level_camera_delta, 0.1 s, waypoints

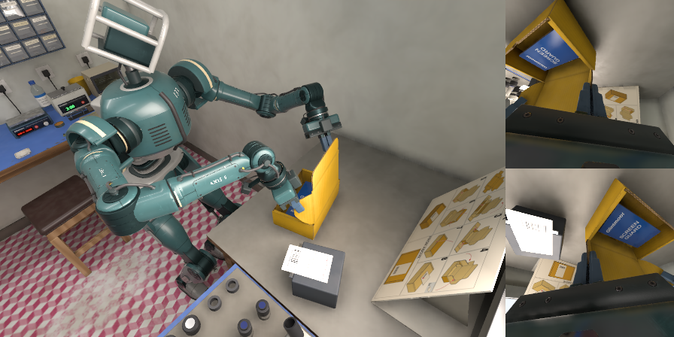R 53 581 502, 43 90 2, -15 5 99, 2. L 182 588 718, 22 78 -58, 95 -5 29, 2. Base. Camera 729, -8 65 76, 99 12 0

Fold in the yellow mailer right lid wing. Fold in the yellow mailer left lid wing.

R496504516500533493498 L482504496494467496498 B500500500
